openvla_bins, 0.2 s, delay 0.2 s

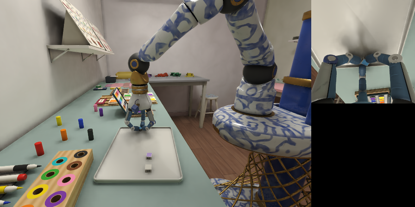R -57 102 587, 0 96 29, -82 -16 54, 15, tips 0 -14 131, 15 6 132, -15 6 132. Base. Camera 277, 0 -96 -29

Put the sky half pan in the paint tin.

128 126 128 128 127 128 0 128 128 128 128 128 128 128 128 128 128 128 128
